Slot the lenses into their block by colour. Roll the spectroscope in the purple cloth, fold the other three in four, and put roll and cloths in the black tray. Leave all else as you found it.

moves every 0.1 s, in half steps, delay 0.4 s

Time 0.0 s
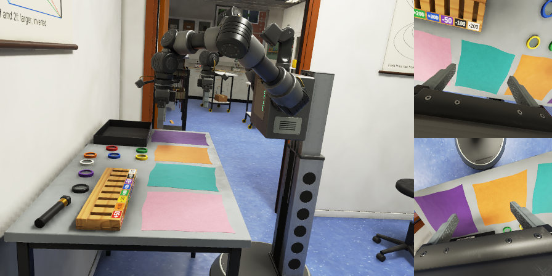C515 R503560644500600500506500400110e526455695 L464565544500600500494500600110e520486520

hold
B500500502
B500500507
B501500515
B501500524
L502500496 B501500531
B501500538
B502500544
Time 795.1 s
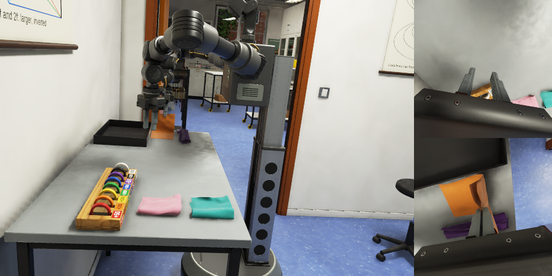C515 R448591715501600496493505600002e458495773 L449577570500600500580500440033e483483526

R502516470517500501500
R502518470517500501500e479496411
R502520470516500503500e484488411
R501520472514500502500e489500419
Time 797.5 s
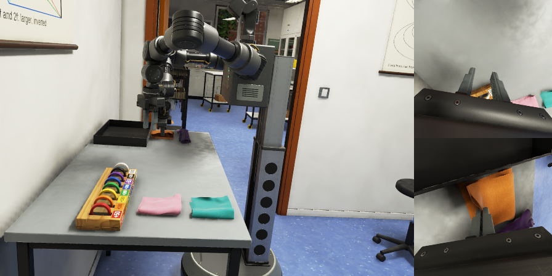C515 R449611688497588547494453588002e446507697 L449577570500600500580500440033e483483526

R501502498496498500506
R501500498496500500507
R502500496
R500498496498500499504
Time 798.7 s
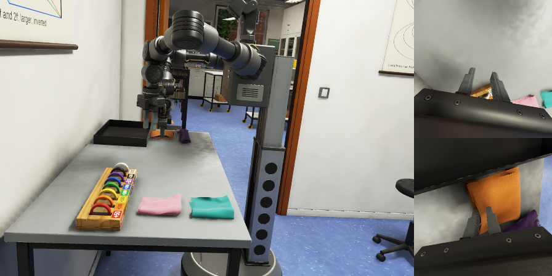C515 R449612686497592539493460592019e446506701 L449577570500600500580500440033e483483526

R501496483492500499500
R500496485492500499500
R501492487489500500500
R501486492489500500503
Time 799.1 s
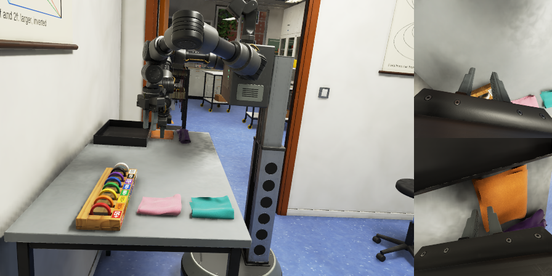C515 R449611682497594534493466594022e445505702 L449577570500600500580500440033e483483526

R504480495489500500500
R505478493489500500500
R504478495490500498500
R505480498490500498507
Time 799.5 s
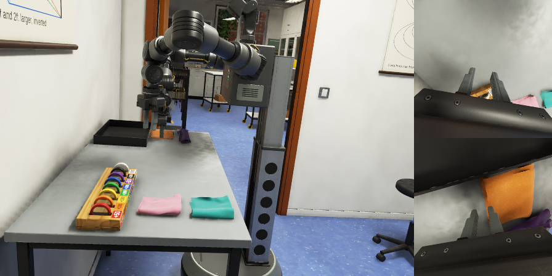C515 R449610678498596527493473596025e445504704 L449577570500600500580500440033e483483526

R506482501489500500500
R507486503489502500504
R510488513490502498500
R511488520492500499505
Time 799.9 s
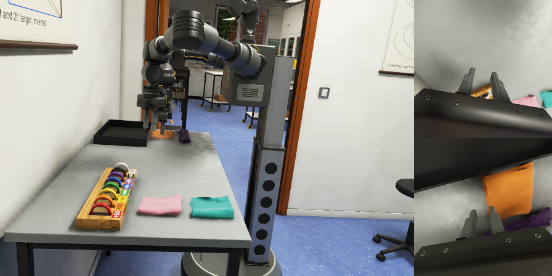C515 R450605677499598520493480598031e444500710 L449577570500600500580500440033e483483526

R512488527492500499500
R515490532490502498504
R516492539489502500500e504490562
R518492545491500501504
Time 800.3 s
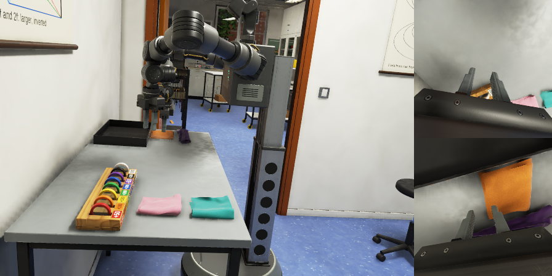C515 R452602679499599512494488599041e443498718 L449577570500600500580500440033e483483526

R521492548492500499500
R520494550492500499500
R512498533494500499500
hold
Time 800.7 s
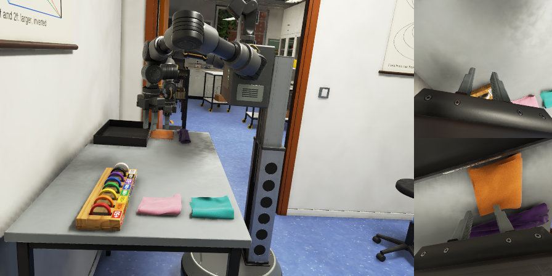C515 R455600686499600505494495600049e444496730 L449577570500600500580500440033e483483526

hold
hold
hold
R500510500
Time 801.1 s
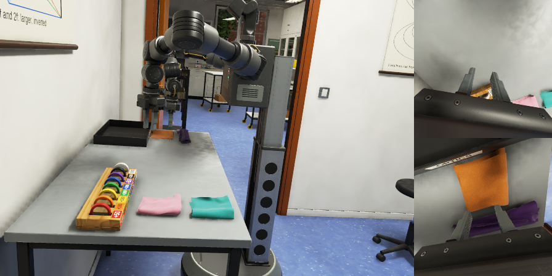C515 R458599695500600500494500600049e446496743 L449577571500600500580500440033e483483526

R498522499
R497530497
R498534495500498500500
R498534495
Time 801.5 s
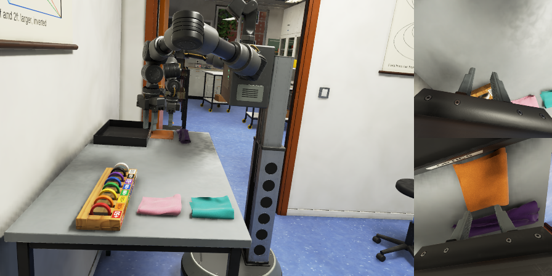C515 R458600694500600500494500600049e446496743 L449577570500600500580500440033e483483526

R499534497
R500530500500500500500
R499524502
R502514501
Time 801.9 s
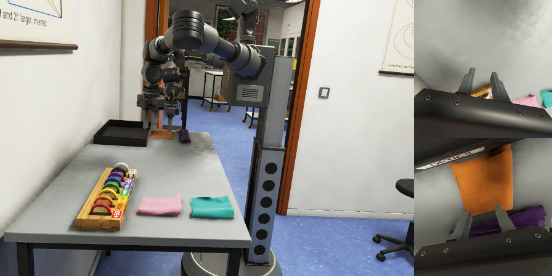C515 R458606694500600500493500600049e445501742 L449577570500600500580500440033e483483526

R500506500
hold
hold
hold
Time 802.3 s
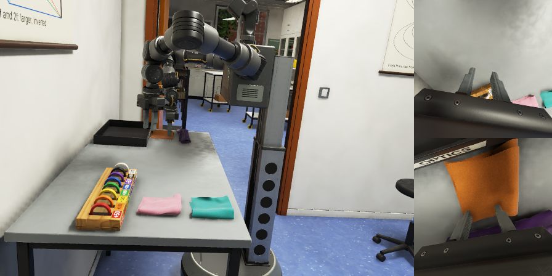C515 R458612694500600500493500600049e445507741 L449577571500600500580500440033e483483526

R502506501
R500512500
R500510500
R500506500500500500497
R502502501500500500509
hold
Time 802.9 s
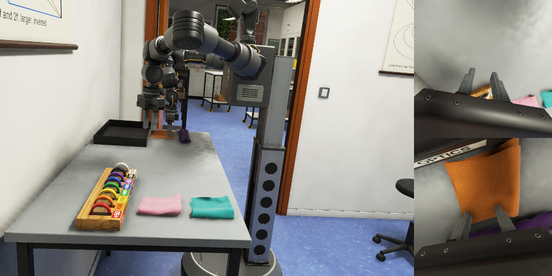C515 R458613694500600500493500600049e445508741 L449577570500600500580500440033e483483526

R499502506
R499502513
R499502523
R498502530
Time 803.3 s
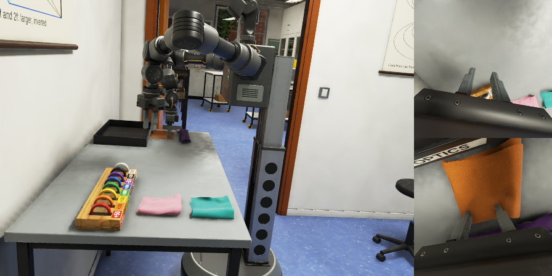C515 R458615694500600500493500600046e445509741 L449577570500600500580500440033e483483526

R497502532
R497502532
R497502532
R497502532
